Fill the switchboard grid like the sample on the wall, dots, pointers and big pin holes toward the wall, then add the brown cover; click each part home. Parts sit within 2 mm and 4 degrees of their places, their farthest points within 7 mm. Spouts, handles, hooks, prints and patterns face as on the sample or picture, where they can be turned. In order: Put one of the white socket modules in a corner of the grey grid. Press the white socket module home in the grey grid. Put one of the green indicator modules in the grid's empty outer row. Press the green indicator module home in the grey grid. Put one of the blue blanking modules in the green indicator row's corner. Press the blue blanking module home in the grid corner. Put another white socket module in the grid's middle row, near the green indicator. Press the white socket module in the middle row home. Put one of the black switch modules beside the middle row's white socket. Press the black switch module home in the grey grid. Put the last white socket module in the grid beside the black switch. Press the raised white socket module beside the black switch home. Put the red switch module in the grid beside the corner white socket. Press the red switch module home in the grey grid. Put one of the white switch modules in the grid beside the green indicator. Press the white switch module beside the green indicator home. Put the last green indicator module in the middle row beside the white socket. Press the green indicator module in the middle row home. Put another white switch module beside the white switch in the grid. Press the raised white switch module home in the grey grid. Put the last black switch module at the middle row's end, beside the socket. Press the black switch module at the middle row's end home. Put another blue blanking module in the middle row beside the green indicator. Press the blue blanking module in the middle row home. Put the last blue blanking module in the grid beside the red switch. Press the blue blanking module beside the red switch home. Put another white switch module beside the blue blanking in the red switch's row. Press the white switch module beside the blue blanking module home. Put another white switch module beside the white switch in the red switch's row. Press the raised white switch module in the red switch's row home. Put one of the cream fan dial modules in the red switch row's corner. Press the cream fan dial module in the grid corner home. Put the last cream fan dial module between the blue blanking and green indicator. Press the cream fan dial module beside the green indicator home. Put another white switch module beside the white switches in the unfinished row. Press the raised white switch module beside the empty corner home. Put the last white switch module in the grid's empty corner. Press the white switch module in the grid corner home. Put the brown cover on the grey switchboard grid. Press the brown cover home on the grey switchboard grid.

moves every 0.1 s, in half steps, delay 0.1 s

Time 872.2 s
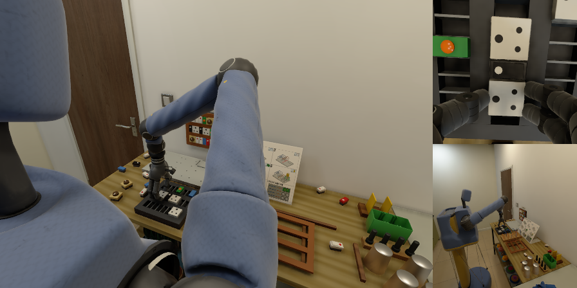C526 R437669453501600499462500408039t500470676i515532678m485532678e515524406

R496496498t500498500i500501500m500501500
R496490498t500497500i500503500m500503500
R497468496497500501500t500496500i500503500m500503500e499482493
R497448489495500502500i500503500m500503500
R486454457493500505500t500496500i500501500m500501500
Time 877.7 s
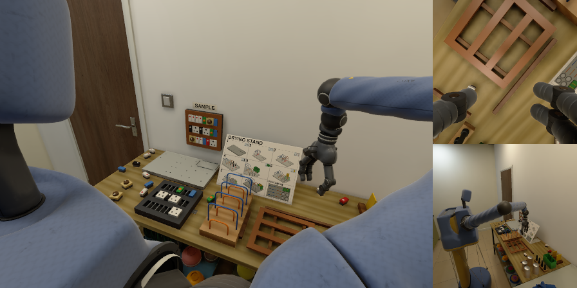C526 R601621414497600497482503598069t500453677i515545678m485545678e623515312

R594520539502538496500e503524524
R592522545503540495500
R586522551501540494500
R583526553500538496500
R581530557502538496500
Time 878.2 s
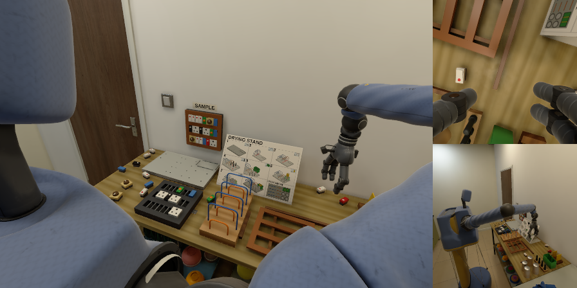C526 R626627425498600497518503598069t500453677i515545678m485545678e623520319

R580532559502540496500e487534565
R580534559502540496500e482538574
R578536558503538495500e481544576
R575542556503538495500e481554578
R573546555503540495500e475560584
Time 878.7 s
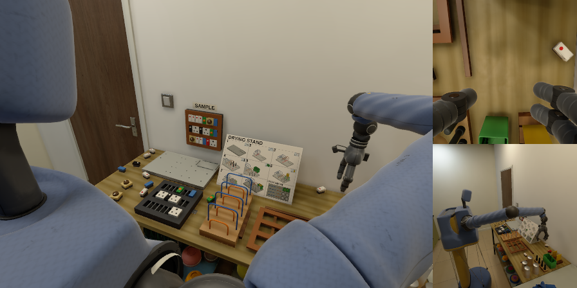C526 R648637440498600498551503586069t500453677i515545678m485545678e620529335

R568554555502540496500e469570587
R564562551502538496500
R552574542502538496500
R541582534502538496500
R522580523502534496500
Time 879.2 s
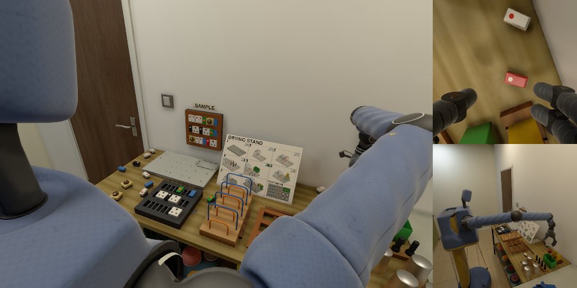C526 R665654452498600499578502562069t500453677i515545678m485545678e613546356

R507568513504526497500
R498540504504514497500
hold
hold
hold
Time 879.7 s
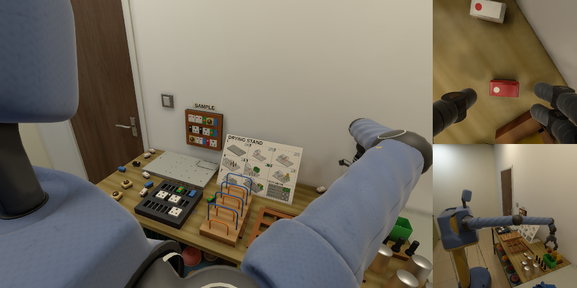C526 R668666454499600500587501549069t500453677i515545678m485545678e612558361

hold
R496498500
R496506498t500505500i500495500m500495500
R495522497
R496534495498502499500t500505500i500495500m500495500
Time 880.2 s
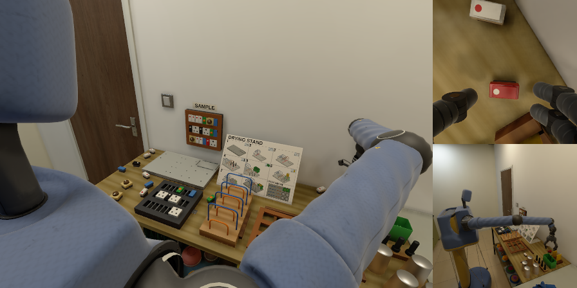C526 R668667455499600500587500549066t500455677i515543678m485543678e612558361

R496532498t500505500i500495500m500495500
R496522498501500498500t500505500i500495500m500495500
R497510496t500506500i500495500m500494500
R496502494t500506500i500495500m500494500
R495498497t500506500i500495500m500494500
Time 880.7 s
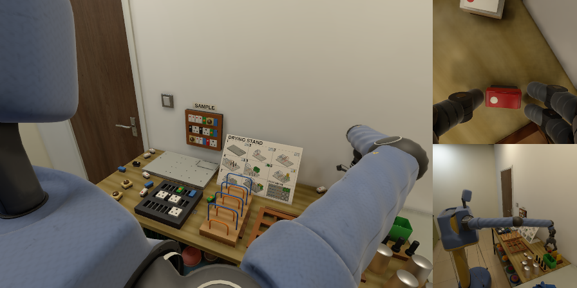C526 R668674455500600500587500549051t500463677i515536678m485536678e612563361

Rt500506500i500495500m500494500
Rt500506500i500495500m500494500
Rt500501499i500495500m500499499
Rt500500499i500495500m500500499
Rt500509497i500495499m500493498
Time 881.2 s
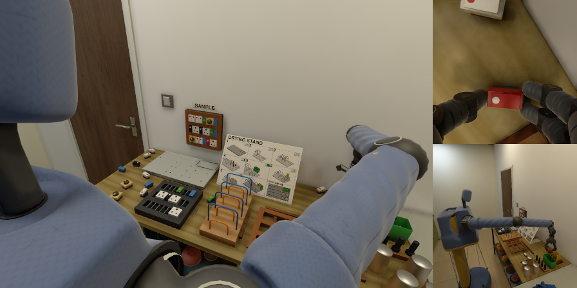C526 R668674455500600500587500549042t500467677i515531678m485531678e612563361

Rt500518495i500491497m500487497
Rt500524492i500486495m500482495
R494494495t500520494i500487496m500485496
Rt500515496i500490497m500487497
hold
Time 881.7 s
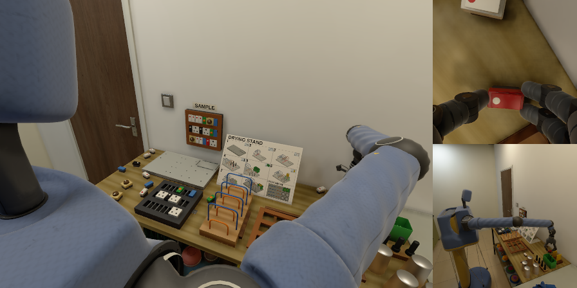C526 R668674455500600500587500549038t500470676i515530678m485531678e612563361

hold
R490460497500488500500
R481422497500474500500
R462404494500466500500t500516495i500489497m500486496
R443416489500462500500t500518494i500487496m500485496e502436483
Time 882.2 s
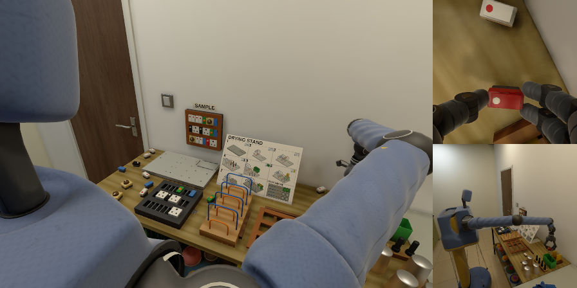C526 R666664455500600500581500559038t500469676i515530678m485531678e613557359

R428430488499460502500t500517495i500488497
R416440489499460502500t500518494i500487496
R410452488499460502500t500520494i500486496m500483496
R406456486499460502500t500521493i500485496m500482495
R404460487499460502500
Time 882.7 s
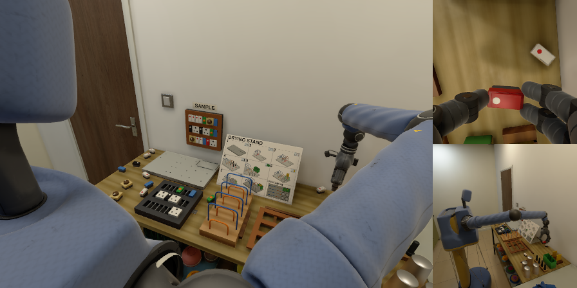C526 R646648452500600501555499584038t500470676i515530678m485531678e617540348

R402464486499462502500e497466489
R401466488499462502500
R401466488499460502500
R401468488499460502500
R401468488499460502500e488474501
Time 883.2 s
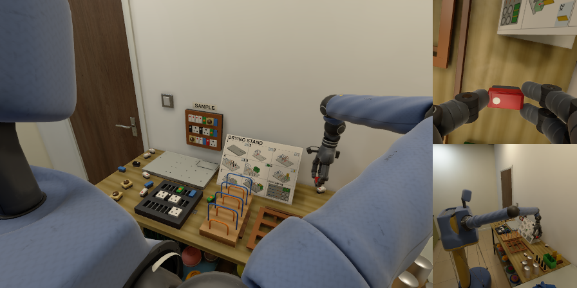C526 R621640449501600501522499598038t500470676i515530678m485531678e617530342

R401468488499460502500e485470503
R401466488499460502500
R401466488499460502500
R401468488499460502500
R401468488499462502500e481474511
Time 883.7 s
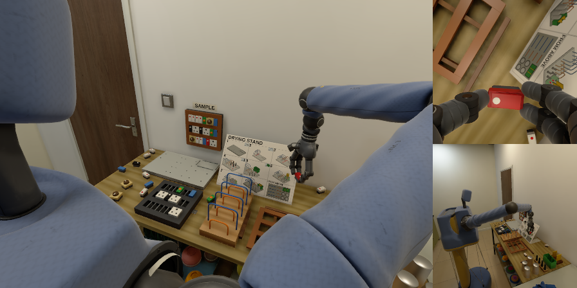C526 R596632446501600500486500599038t500470676i515530678m485531678e614522340

R404468487499462502500e478472511
R401468488499460502500e477474515
R401470488499460502500e477478518
R401472488499460502500e477478518
R402474486499460502500e474478520
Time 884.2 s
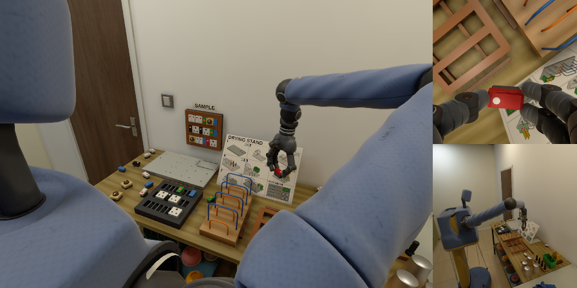C526 R571625443501600500452500588038t500470676i515530678m485531678e608514343

R402474486499462502500t500518494i500486496m500484495e471478521
R399474487499462502500t500519494i500485496m500483496e470478523
R399476487500460500500t500520493i500485495m500482495e469478525
R401476488500460500500e467478526
R399478487499460502500t500518494i500486496m500484495e464480527
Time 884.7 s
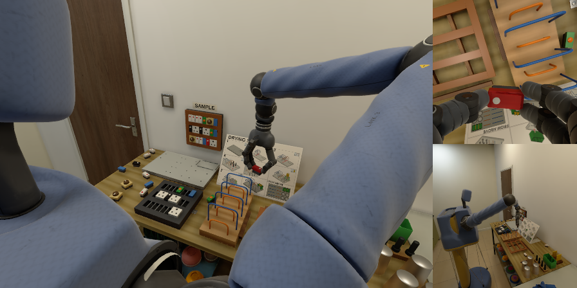C526 R546619439501600500424501565038t500470676i515530678m485530678e600506348

R399480487499460502500t500520494m500483495e463482528
R399480487499460502500t500517495i500487497m500485496e460482529
R399482487499462502500t500516495i500488497m500486496e458480530
R399482487499462502500i500489497e458482530
R399482487499460502500t500515496m500487497e455482531
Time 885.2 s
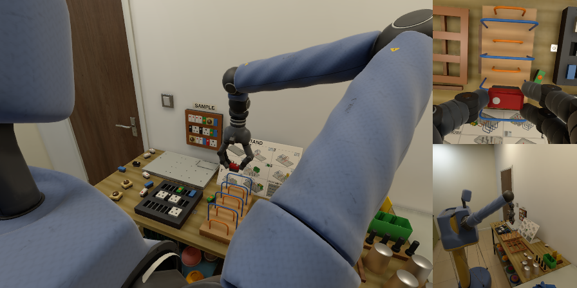C526 R520615436501600500406501535038t500469676i515530678m485530678e589500355

R399482487499460502500e451482531
R399482487502460501500e449482530
R399482487502460501500e447482529
R399484487499462502500e444484530
R399484487499462502500e442484531
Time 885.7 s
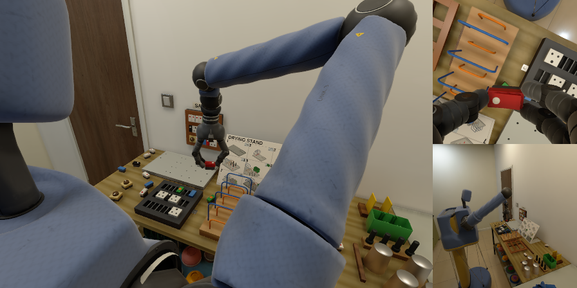C526 R494611433501600500400501499038t500469677i515530678m485530678e575493363

R399486487499460502500e440486530
R399492487499460502500e439488532
R399502487500460500500t500516495m500486496
R401516488502460501500t500515496m500487497
R408534487501462503500
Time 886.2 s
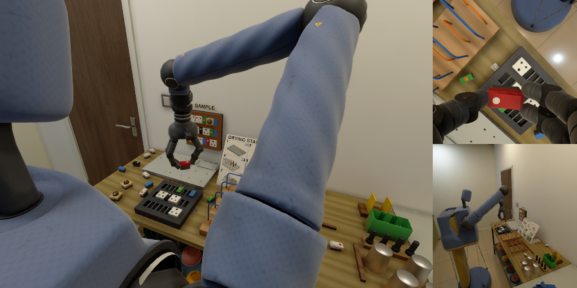C526 R468610430501600500407501463038t500469677i515530678m485530678e557489372

R420554489499462502500t500516495m500486496e448524545
R433570491499460502500t500518494i500487496m500485496e450530546
R450584492501460503500t500520493i500485495m500483495e458538546
R467592494501460503500t500521493m500482495
R482596495502462501500
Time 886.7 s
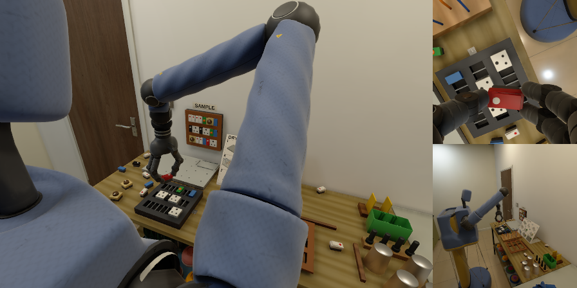C526 R451627428500600500426500433038t500470676i515530678m485530678e542494383

R491598495502462501500
R495598497502460501500e484552537
R496596498502460501500e483548534
R496584498502466501500e485546530
R497568496500472500500e489540526
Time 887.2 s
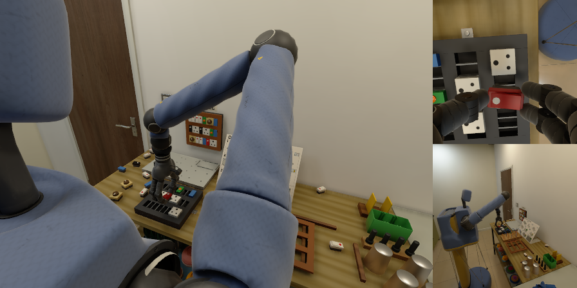C526 R449653428500600500454500411038t500470676i515530677m485530678e536507393

R499540497500484500500e495526515
hold
Rt500518494i500486496m500484495
Rt500514496i500490497m500487497
hold
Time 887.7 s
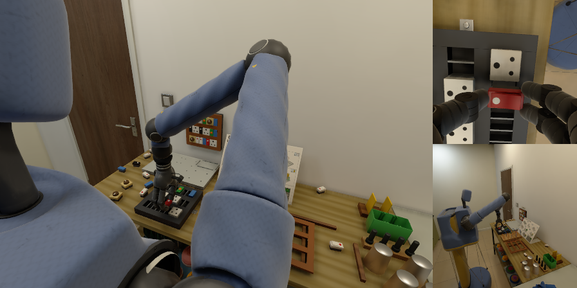C526 R449660428500600500463500407038t500469676i515530677m485530678e534512397

hold
R497500501i500489497
R499500502
hold
hold
